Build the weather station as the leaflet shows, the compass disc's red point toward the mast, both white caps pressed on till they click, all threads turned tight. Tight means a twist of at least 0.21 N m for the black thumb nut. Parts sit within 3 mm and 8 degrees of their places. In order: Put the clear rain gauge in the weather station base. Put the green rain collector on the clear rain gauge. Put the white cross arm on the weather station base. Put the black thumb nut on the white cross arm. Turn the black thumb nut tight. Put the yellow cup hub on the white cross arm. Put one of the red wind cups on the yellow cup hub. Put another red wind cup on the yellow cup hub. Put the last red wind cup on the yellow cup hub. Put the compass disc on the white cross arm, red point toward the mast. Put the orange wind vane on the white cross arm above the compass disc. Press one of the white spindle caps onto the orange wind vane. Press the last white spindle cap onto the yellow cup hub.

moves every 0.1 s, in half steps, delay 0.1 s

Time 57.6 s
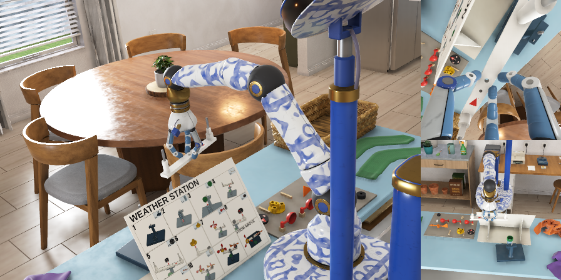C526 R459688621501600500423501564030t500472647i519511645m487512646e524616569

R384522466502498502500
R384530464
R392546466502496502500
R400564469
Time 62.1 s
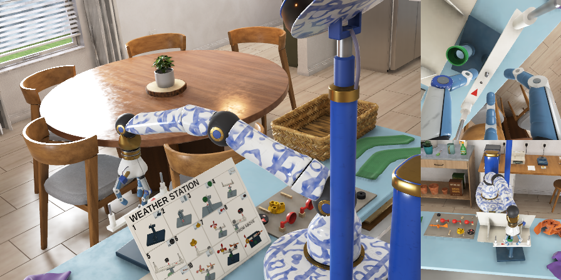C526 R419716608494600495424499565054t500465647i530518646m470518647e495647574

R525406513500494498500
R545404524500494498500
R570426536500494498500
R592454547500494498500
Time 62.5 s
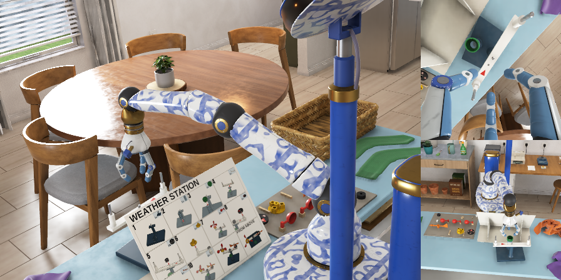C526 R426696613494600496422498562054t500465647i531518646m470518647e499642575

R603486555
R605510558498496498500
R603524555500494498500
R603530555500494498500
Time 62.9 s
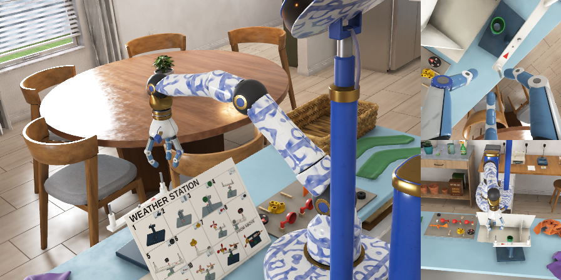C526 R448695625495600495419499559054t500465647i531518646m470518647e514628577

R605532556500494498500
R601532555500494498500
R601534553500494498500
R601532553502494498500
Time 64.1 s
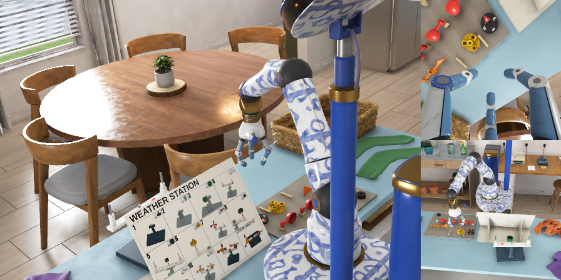C526 R518717654497600497412499547054t500465647i531518646m470518647e544619586

R614534498500494498500
R615534492500494498500
R615532488502494498500
R615532486502494498500
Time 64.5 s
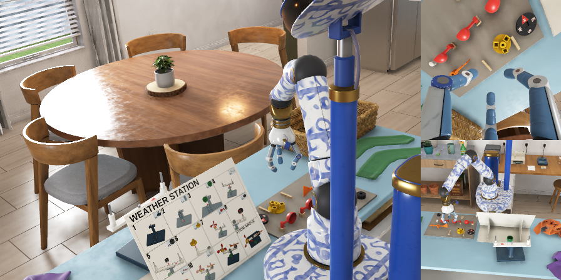C526 R544725654498600498410499543054t500465647i531518646m470518647e554618587

R613532486500494498500
R615532486500494500500
R613532486500494500500
R615532488502494498500
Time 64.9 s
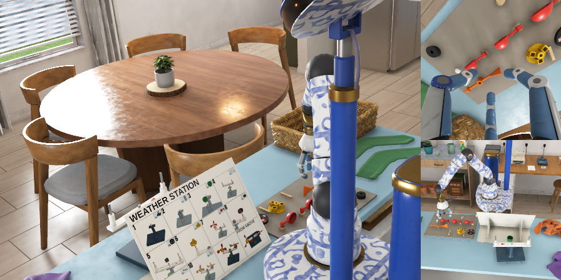C526 R569732651498600498408498538054t500465647i531518646m470518647e565618588

R615534486502494498500
R611536486500494498500
R607538488500496498500
R595536489502496498500
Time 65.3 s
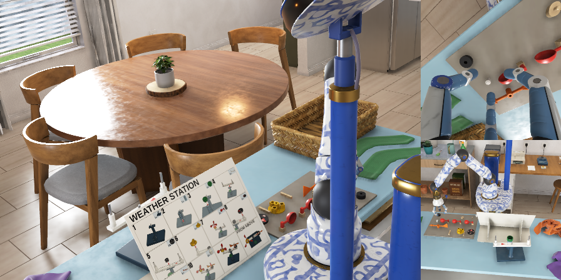C526 R594740648498600499406499534054t500465647i531518646m470518647e577622590

R569532492502496498500
R540526496
R518514499
R504504498
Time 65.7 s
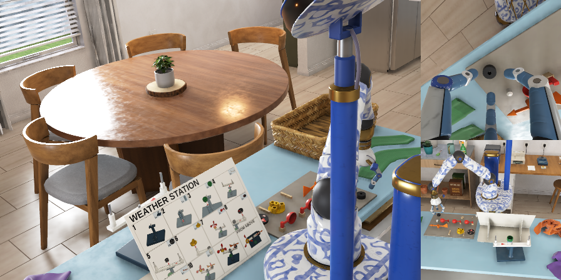C526 R607747647499600500405499532054t500465647i531518646m470518647e586627592

hold
hold
R500514500t500503500i498499500m503498500
R500530498t500505500i496498500m505497500
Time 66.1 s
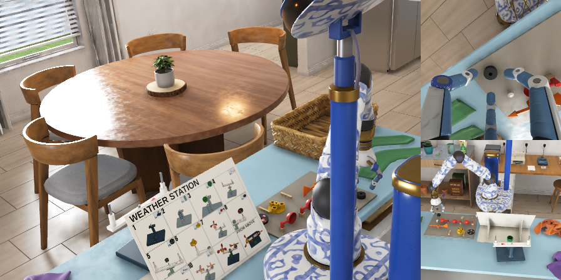C526 R608747647499600500405499532054t500465647i531518646m470518647e586628592

R500532500502500498500t500505500
R500526500t500504500i496498500m504498500
R500520500t500502499m503498499
R500516500t500507498i493495498m508495497
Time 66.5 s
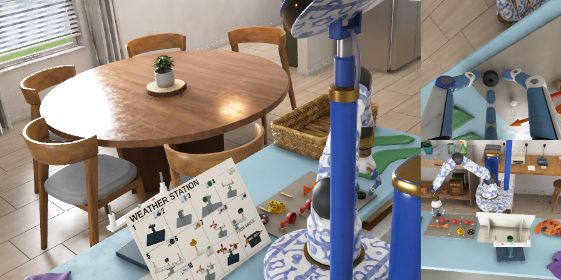C526 R608753647500600501405500532045t500470647i527516646m474515647e587631595

Rt500501500i499499500m502499500
Rt500504499i495497498m505497498
R500500500t500497501i502501501m496502501
Rm497502501
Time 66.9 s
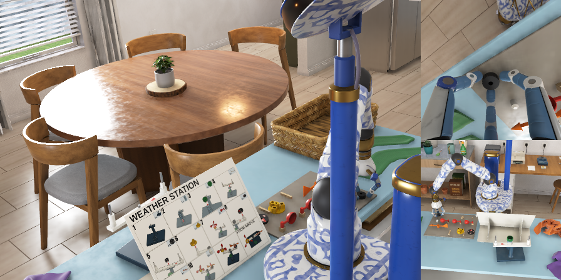C526 R608755647500600501405500532034t500474646i522513645m479512645e587632596

hold
Rt500504501i497498501m503499501
Rt500504500
Rt500505500i496498500m504498500
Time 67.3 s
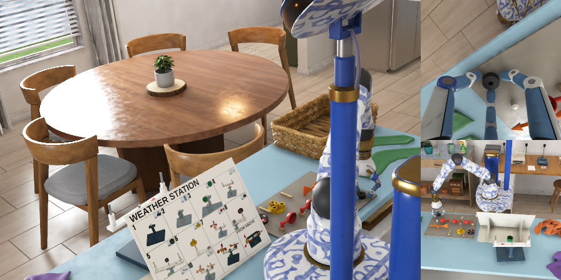C526 R608756647500600501405500532037t500474647i523513647m477513647e587632596

Rt500505500i495497500m504497500
Rt500505500i495497500m504497500
Rt500505500i495497500m504497500
Rt500503499i496498498m504498498
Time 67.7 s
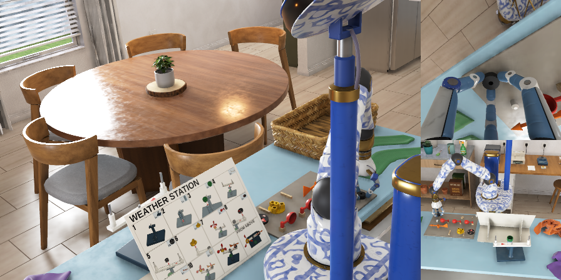C526 R608755647500600501405500532028t500478647i519511648m481511647e587632596

Rt500508496i490494494m510494495
Rt500512494i484491491m516491491
Rt500513494i483490491m516490491
Rt500513494
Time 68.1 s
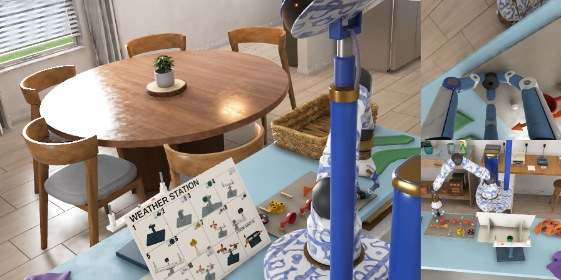C526 R608756647500600501405500532025t500480646i518511646m482511646e587632596

Ri485490492m515491492
hold
hold
R500486500
R496470500500496500500
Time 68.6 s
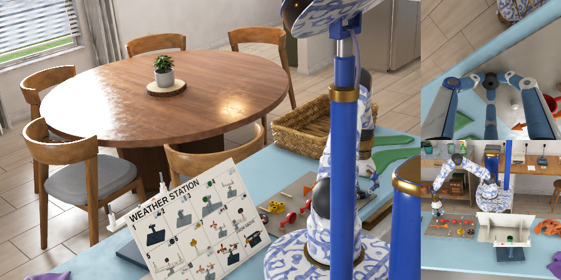C526 R608755647500600501405500532025t500480646i518510646m482511646e587632596

R476452501500486500500
R450440505500476500500
R419440508498468500500
R397448511498462500500
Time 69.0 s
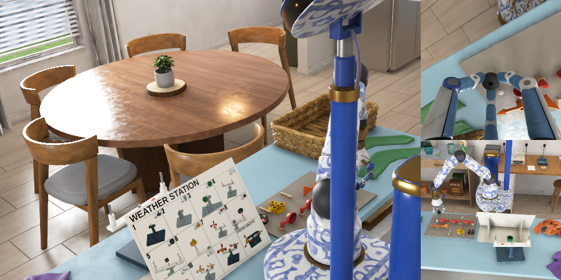C526 R600744648500600501402500519025t500480646i518510646m482511646e584626591

R387458512498460500500
R383464514498458500500
R381468514500458502500
R381472512500460502500
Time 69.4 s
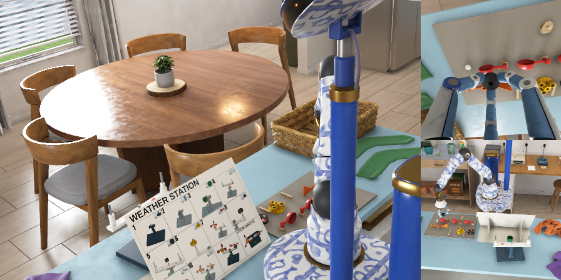C526 R575735650501600501401501488025t500480646i518510646m482511646e573620588

R383470514500460500500
R383470514498460500500
R381472514498460502500
R379472512500460502500
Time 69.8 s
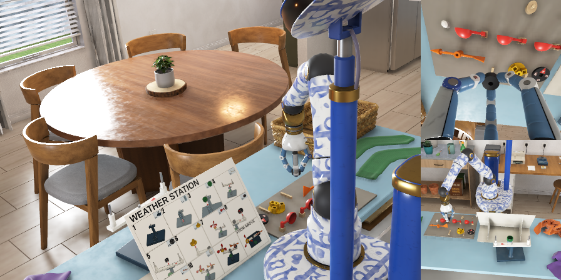C526 R548728652501600500409501458025t500480646i518510646m482511646e564618587

R381470508500460500500
R380468502500460500500
R380470496500460500500
R380470488500458500500
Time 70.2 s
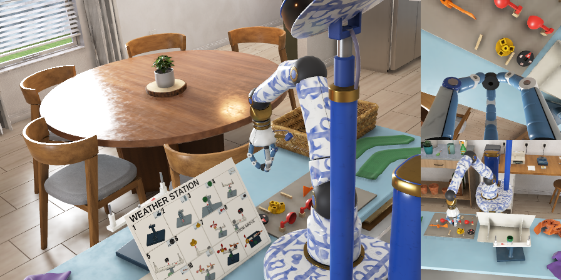C526 R522722653501600500426501433025t500480646i518510646m482511646e555619589

R385470480500460502500
R383470472500460502500
R386470464500460500500
R390470456500460500500
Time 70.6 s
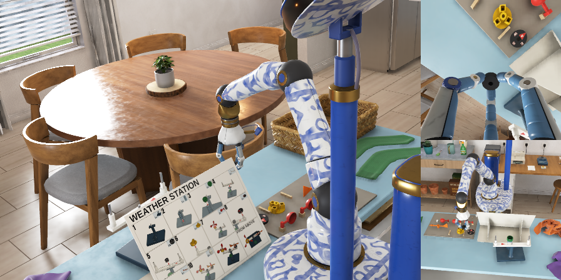C526 R496715648501600500450501413025t500480646i518510646m482511646e545621589

R392468450502460502500
R393470444500460502500
R395472442500460500500i486489492m515490492
R395472444500460500500
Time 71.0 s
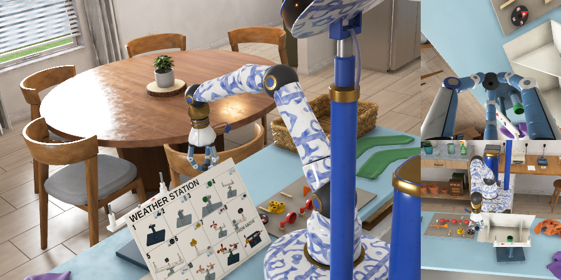C526 R472708636501600501480501402025t500480646i518510646m482511646e535623588

R395470442500460500500
R393470440500458500500
R393474440500460500500
R393480442500460502500
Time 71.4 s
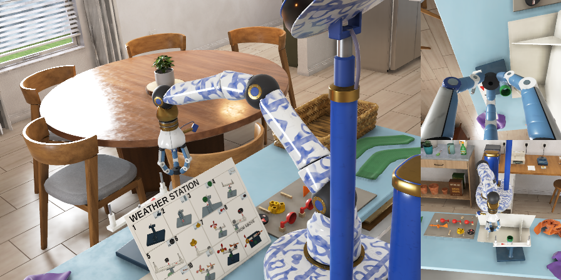C526 R449702623501600502511501401025t500479646i518510646m483510646e523628586

R393496442500458502500
R397516443500460500500
R416548454502462500500
R442572467502464502500
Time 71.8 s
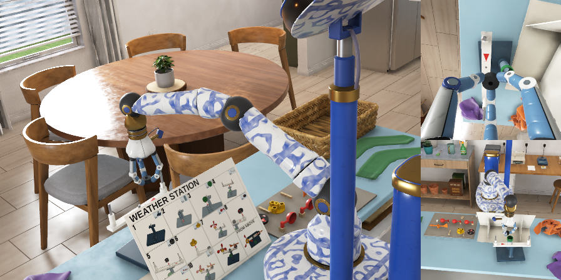C526 R427703610501600501540501408025t500479646i518510646m483510646e505640581

R469568482500472502500
R488550495500484502500
R496528500500492502500
hold
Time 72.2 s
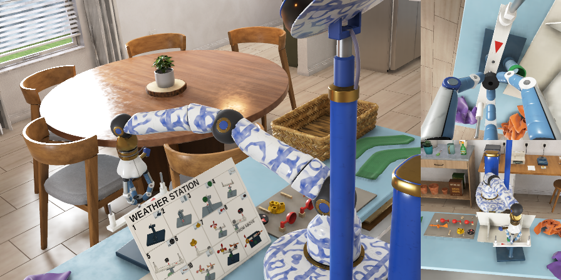C526 R421716607500600502556501417025t500479646i518510646m483510646e498649580

hold
hold
hold
R502506500
R502512500498500500500
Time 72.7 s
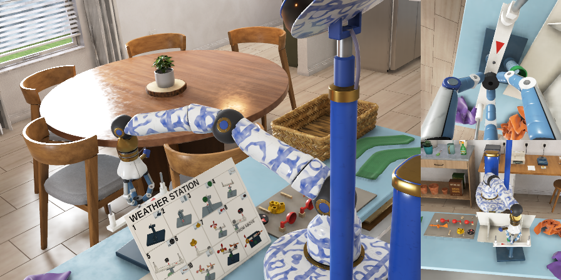C526 R421716607499600502556502417025t500479646i518510646m483510646e498649581

R500512502
R500510502
R500508500m514490492
R502508500
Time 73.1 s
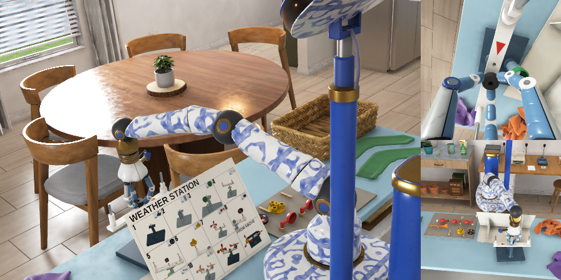C526 R421719607500600501556501417025t500479646i518510646m483510646e498650581

hold
R500502500
hold
hold
R500504500
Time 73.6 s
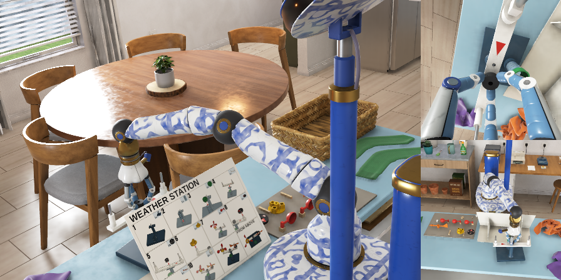C526 R421720607500600501556501417025t500479646i518510646m483510646e498650581

R500508500502508500500
R500506500502550500500
R500502502500594500500
R500498502500614500500
